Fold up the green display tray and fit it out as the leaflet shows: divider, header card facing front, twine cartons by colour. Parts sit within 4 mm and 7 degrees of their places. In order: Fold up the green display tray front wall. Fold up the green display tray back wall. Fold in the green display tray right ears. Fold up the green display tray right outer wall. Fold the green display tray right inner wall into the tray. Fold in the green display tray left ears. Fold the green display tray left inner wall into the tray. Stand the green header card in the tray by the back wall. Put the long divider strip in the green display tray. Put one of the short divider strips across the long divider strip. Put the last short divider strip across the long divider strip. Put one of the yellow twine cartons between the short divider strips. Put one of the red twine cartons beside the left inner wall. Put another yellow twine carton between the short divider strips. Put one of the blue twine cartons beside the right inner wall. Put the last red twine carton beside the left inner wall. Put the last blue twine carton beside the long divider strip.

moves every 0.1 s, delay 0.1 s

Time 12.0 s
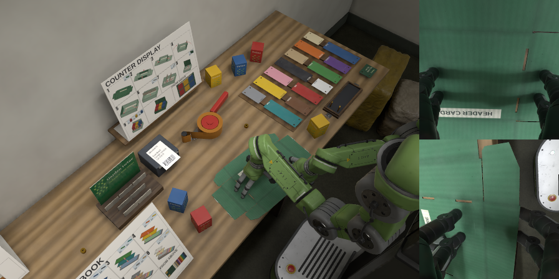C555 R582808419478594526561534428072t518457647i518544647m482545647r482457646e671745419 L544811414499600501424500435126t519574646i518425646m482426647r482574646e591751353

R488476512i500498500m500498500
R486479516
R484485518i500496500m500496500 Li500501501
R484490518i500495500m500495500
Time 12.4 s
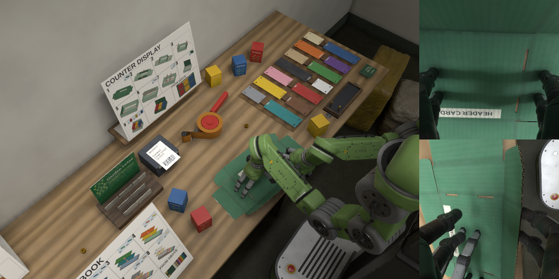C555 R577800424478594525561534428073t518457647i518546647m482546647r482457646e668744418 L544811414499600500425500434126t518574647i518426646m482426647r482574647e591751353

R484496518m500494500
R485501517i500494500
R487504514m500494500 Lr500500499
R489503512499500500500 Lt500500499
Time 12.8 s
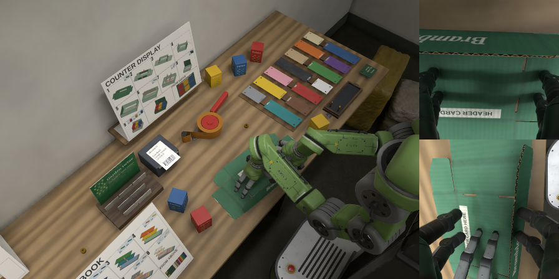C555 R571799431478594525561534428072t518457647i518544647m482544647r482457646e662744417 L544811414499600501425500434126t518574647i518426647m482426647r482574647e591751353

R488493514494500495500i500495500
R485484518487500489500 Li500502500m500501500
R480484523484500486500
R477491526483500485500i500501500m500501500 Lt501499500
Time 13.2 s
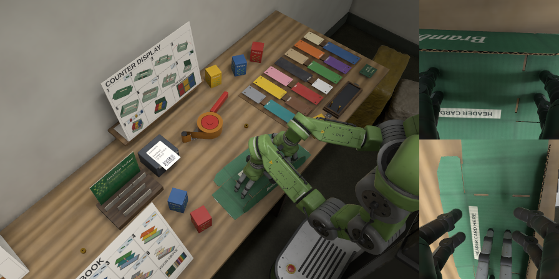C555 R566796437488598513564518425067t518457647i518540647m482540647r482457646e652742418 L544811414500600501425500434126t518574646i518426647m482426646r482574646e591751353

R476496527483500485500i500503500m500503500 Lt501499501
R477499527483500486500 Lr500500501
R480505524484500487500
R482511522485500488500
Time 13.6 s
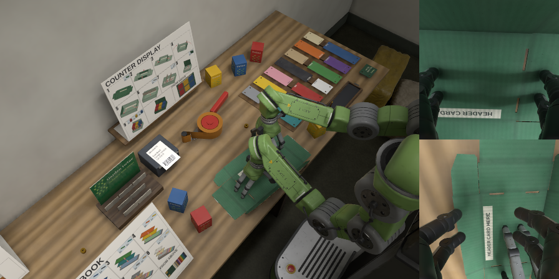C555 R556796449512598485564481425069t518457647i518542647m482542647r482457646e621730432 L544811414499600500424500435126t519574646i518426646m482426646r482574646e591751353

R487518515489500491500m500501500
R493525508493500494500 Li500502501m500501501
R498525502 Lt500499501
R500517500
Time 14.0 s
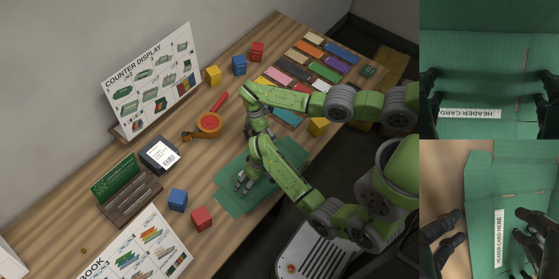C555 R552805453523593473561464429070t518457647i518542647m482543647r482457646e606724441 L544811414499600500424500435126t519574647i518425646m482426646r482574647e591751353

R504509495 Li500503502
R508503489
R511495487 Lr500499500
R511487488 Lt499499500
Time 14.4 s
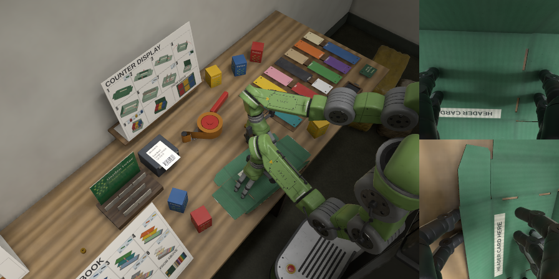C555 R555807451522594474561466429070t518456647i518542647m482543647r482457646e609727439 L544811414499600500424500435126t519574647i518426647m482426647r482574647e591751353

R510483487
R512484485t500503500
R513487484499500499500t500502500i500497500m500497500r500503500 Lm500502500
R514490483t500506500i500492500m500492500r500511500
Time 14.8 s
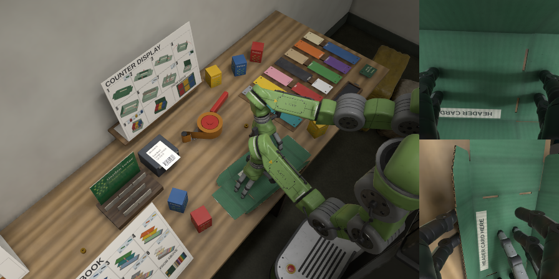C555 R559800445521594474561467428071t518455647i518542647m482543647r482455646e616729435 L544811414500600500424500435126t518574647i518426647m482426647r482574646e591751353

R514495483t500509500i500487499m500487499r500516499e514500491 Li500503501e500502499
R514499483t500507499i500491499m500491499r500513499 Lm500502501
R512503485t500507499i500494499m500494499r500510499 Lt500498500
R510505488t500505500i500497500m500497500r500507500
